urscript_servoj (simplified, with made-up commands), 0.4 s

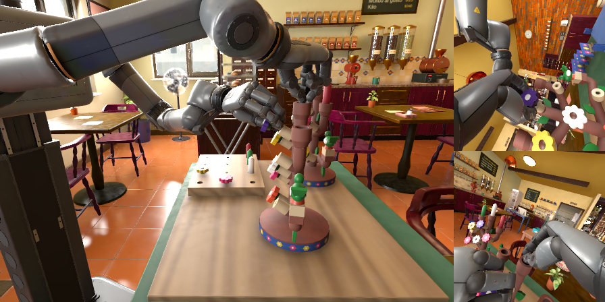R joints 71 17 -36 55 83 -45 -12, 751 103 318, 9 54 -83, 64 61 47, 0, tips 15 40 123, 24 51 125, 6 50 122, -13 42 61. L joints 23 27 -32 98 -22 -22 17, 700 93 259, 87 8 -48, -39 69 -61, 11, tips 15 -30 122, 25 -61 124, 6 -55 122, -14 -43 56. Torso joints 712. Base. Camera 824 -410 369, -41 86 -31, 91 42 -2
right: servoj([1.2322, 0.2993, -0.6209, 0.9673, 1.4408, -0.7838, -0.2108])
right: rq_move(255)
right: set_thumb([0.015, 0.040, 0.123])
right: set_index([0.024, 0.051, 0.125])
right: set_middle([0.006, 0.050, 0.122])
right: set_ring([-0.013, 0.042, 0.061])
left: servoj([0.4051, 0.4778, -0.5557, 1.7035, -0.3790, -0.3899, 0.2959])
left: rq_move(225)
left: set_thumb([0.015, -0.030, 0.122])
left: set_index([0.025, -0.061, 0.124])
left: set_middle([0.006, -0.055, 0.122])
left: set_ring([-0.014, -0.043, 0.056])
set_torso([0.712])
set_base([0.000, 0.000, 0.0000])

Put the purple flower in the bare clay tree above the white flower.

right: servoj([1.2238, 0.3004, -0.6271, 0.9571, 1.4370, -0.7898, -0.2144])
right: set_thumb([0.016, 0.042, 0.122])
right: set_index([0.024, 0.049, 0.125])
right: set_middle([0.006, 0.049, 0.123])
right: set_ring([-0.013, 0.042, 0.060])
left: servoj([0.4146, 0.4653, -0.5529, 1.6778, -0.3825, -0.3778, 0.2948])
left: rq_move(255)
left: set_thumb([0.017, -0.042, 0.119])
left: set_index([0.024, -0.053, 0.122])
left: set_middle([0.006, -0.054, 0.121])
set_torso([0.711])
set_base([0.000, 0.000, -0.0001])
